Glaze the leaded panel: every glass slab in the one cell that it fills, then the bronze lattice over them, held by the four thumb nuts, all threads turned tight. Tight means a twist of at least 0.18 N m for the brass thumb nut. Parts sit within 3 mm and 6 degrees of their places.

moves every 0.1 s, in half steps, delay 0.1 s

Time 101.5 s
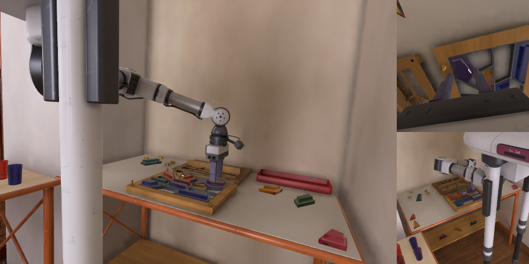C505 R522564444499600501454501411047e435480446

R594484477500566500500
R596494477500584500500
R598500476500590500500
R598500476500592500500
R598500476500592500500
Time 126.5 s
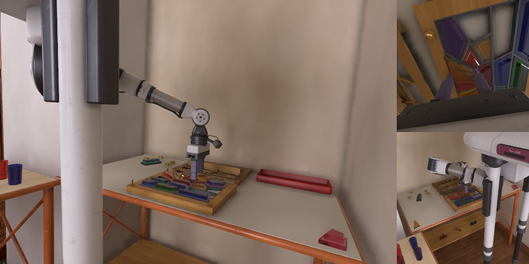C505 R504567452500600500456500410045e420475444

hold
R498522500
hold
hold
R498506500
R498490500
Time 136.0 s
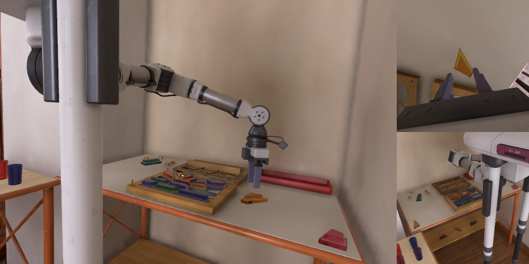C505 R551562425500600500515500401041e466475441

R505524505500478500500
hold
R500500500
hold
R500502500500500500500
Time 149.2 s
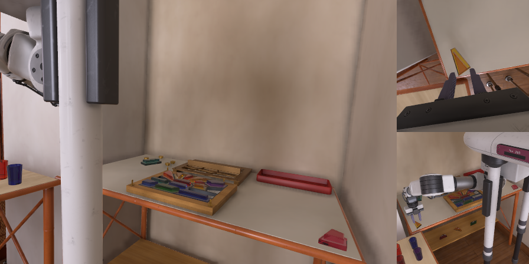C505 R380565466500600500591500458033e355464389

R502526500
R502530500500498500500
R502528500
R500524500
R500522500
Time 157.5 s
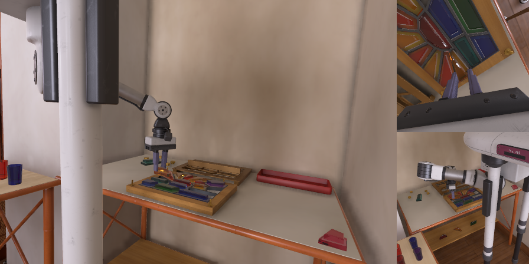C505 R468563455500600500422500437022e388468430

R498522501
R500526502
R500524500
R500524500
R500520500
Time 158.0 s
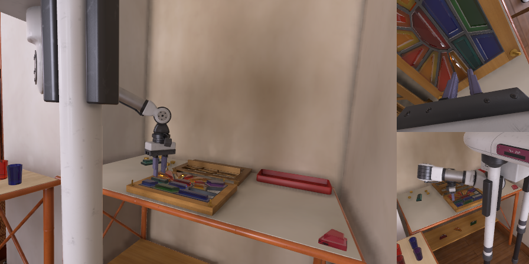C505 R468568455500600499422500437022e388471431

R500512500
R500504500
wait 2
R500502500500500500510
R500502500500500500508
hold
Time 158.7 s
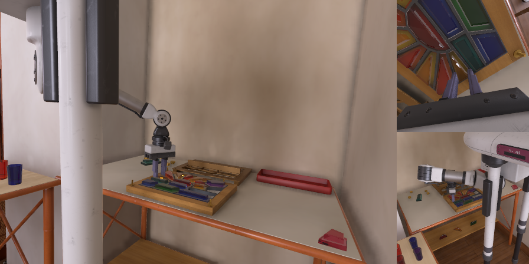C505 R468570455500600499422500438022e388473432

hold
hold
hold
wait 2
R500476500
R503448497
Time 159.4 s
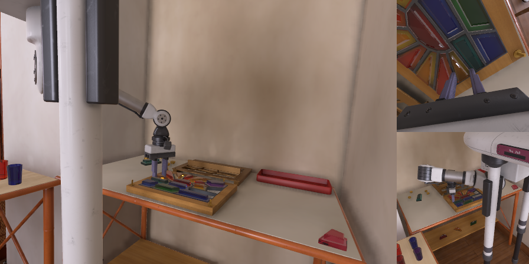C505 R468570455500600499422500437030e388473432

R516432483502508500500
R535434465500520500500
R554456447500542500500
R569480434500562500500
R575494425500574500500
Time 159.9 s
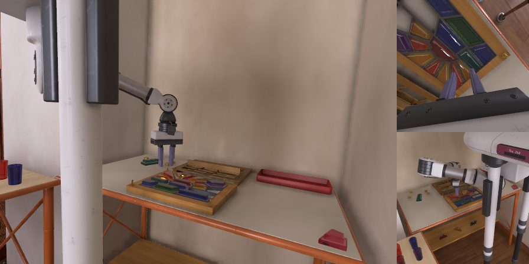C505 R476556447500600500410500456030e391465431

R577500424500580500500
R577502424500582500500
R577500424500584502500
R578500422500584502500
R578500422498582500500
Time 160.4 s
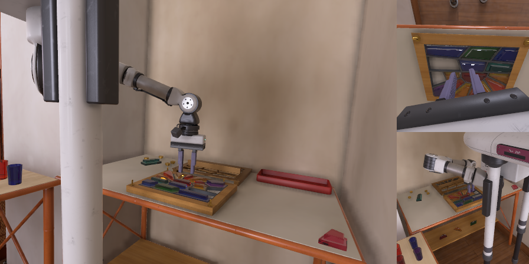C505 R497555427499600500404499528030e410466440

R577500424498582500500
R577500426500582500500
R577500424500582500500
R577500424500582500500
R577500424500582500500
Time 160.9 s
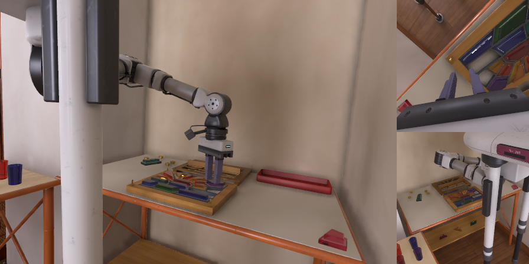C505 R517556406499600500450500587030e437469445

R575500423500582500500
R577500424498582500500
R577500424498580500500
R577500424500572498500
R575498425500558498500
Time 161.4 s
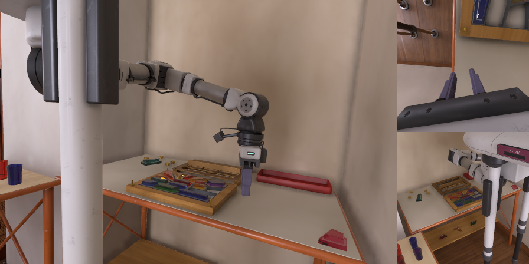C505 R538556386499600500522500598030e465473441

R564500437500536500500
R548500452500516500500
R527500473
hold
hold
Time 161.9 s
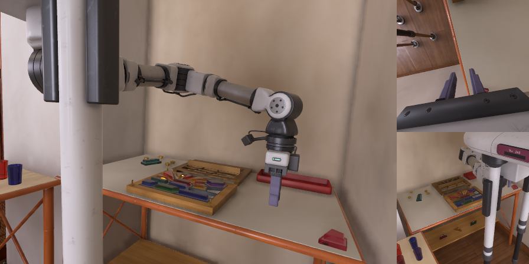C505 R550556374499600500544500590030e484476432

hold
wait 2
B501498500
B504491499
B508482499
B512473498
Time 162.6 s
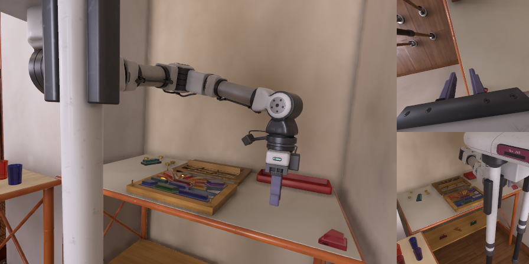C505 R551555374500600500543500590030e485476432

B515467498
B516464498
B515464498
B514468498
B511474498
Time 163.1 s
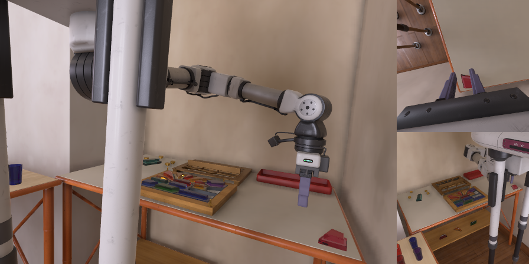C505 R570556375500600500544500590030e504476434

B508483498
hold
hold
hold
hold
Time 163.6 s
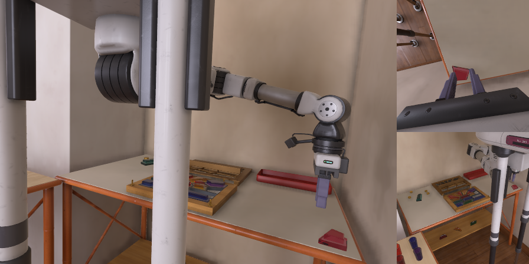C505 R579556376500600500544500590030e514476435

hold
hold
hold
R516516485500500500518
R532532470
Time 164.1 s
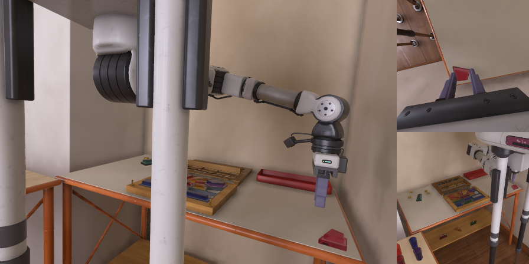C505 R579556375500600500544500590030e513476435

R532544468
R524544477
R513528489499500498500
hold
R500500500
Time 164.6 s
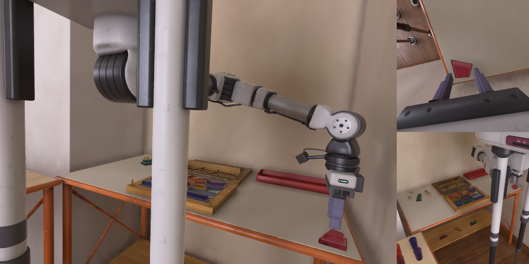C505 R585565370500600500544500590048e521482430

hold
hold
hold
R500512500
R498526500
R498532500
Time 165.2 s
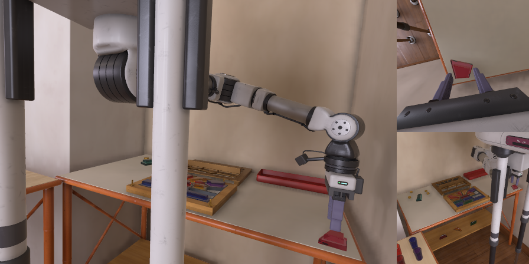C505 R585566370500600500544500590048e521482430

R498528500
R500524500
R500522500
R500514500
hold
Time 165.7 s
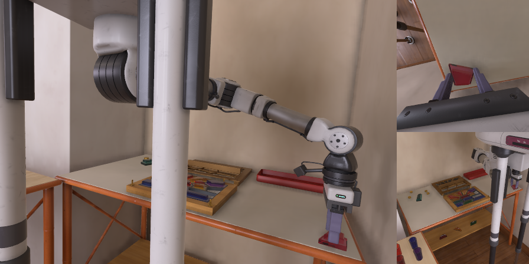C505 R585573369500600500544500590048e522486429

hold
R500502500500500500460
R500502500500500500460
R500502500500500500460
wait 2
R500502500500500500460
hold
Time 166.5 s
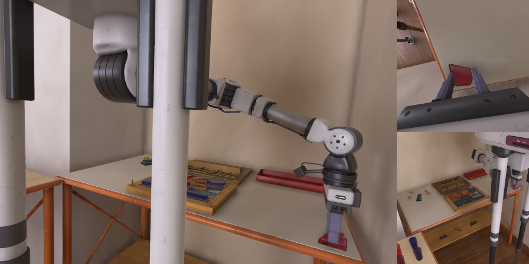C505 R585573369500600499544501590040e522487429

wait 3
R497488512
R494478527
R488478551500496500500
R484486568500488500500
R476488575500462500500
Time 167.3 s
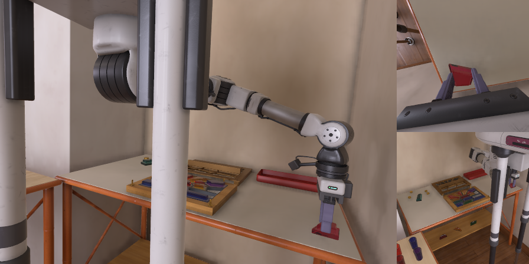C505 R583570377500600500542500591040e518484432

R467484570500434500500
R457476560500414500500
R452472548500404500500
R450472540500400500500
R450472538500400500500
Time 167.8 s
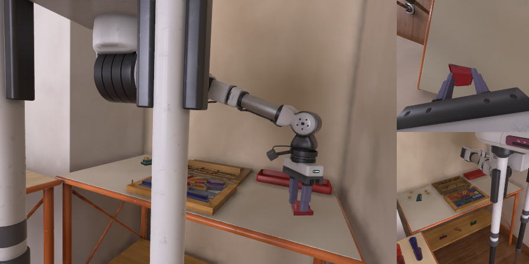C505 R573565393501600500476500597040e502480441

R448472537500400500500
R448474539500400502500
R445478541498400500500
R445484541498400500500
R445488541500400500500
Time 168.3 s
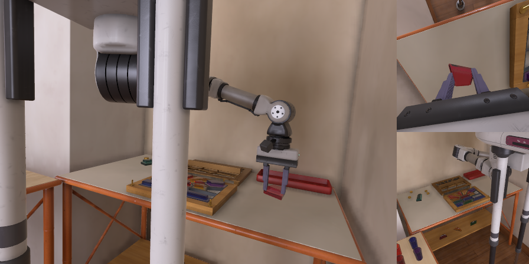C505 R559558403501600500408501540040e485473446

R445492541500400500500
R443496542500400500500
R443500542500400500500
R443500540500400500500
R443500540500400500500
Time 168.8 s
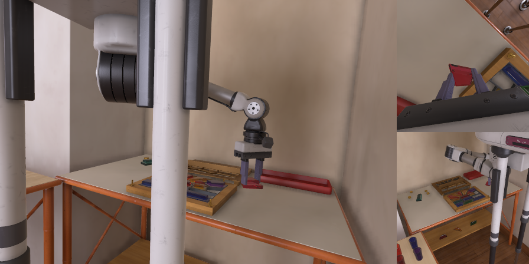C505 R544557414500600500413500451040e467469448

R443500542500400500500
R442500544500402500500
R438504547500408500500
R433510548500418500500
R443522540500448500500
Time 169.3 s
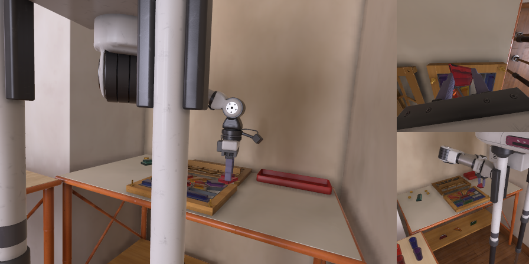C505 R528558425500600500481500402040e448466446

R461530528500478500500
R482524514
R495508505
hold
hold
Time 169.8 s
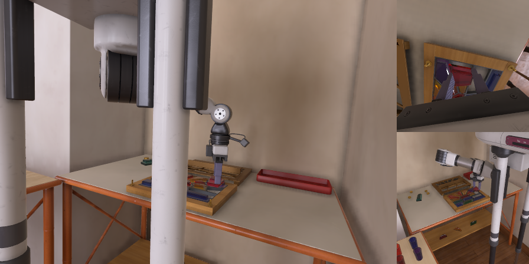C505 R521562430500600500498500400040e439467444

R498512500
R498524500
R498528500
R500524500
R500522500
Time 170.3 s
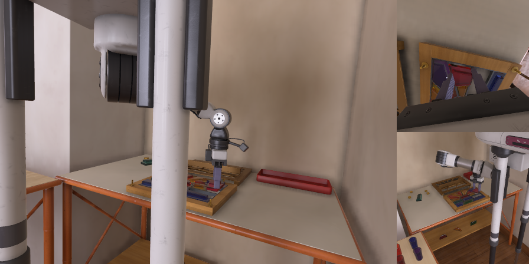C505 R521567430500600500498500400040e439470444

R500520500
R500514500
hold
hold
R500502500500500500510
R500502500500500500506
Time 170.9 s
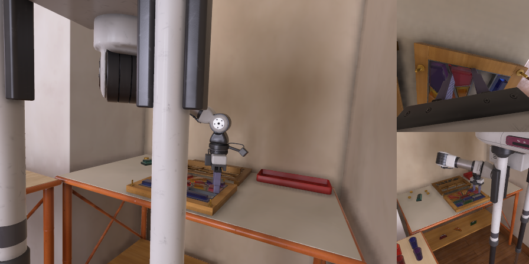C505 R521570430500600500498500400040e440472445

hold
hold
hold
hold
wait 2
R497474503
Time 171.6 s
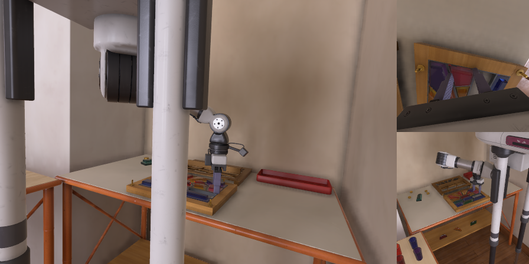C505 R521570430500600500498500400046e440472445

R491448512
R470450540500496500500
R449468570500492500493
R434486587500486500500
R432496591500482500500e437504473
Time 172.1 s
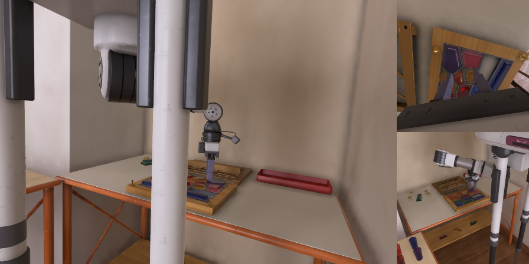C505 R513561441500600500502500400046e432466441

R431500593500480500500
R431500595500478500500
R431502593500478502500
R431500593501478502500
R433500593502478500500
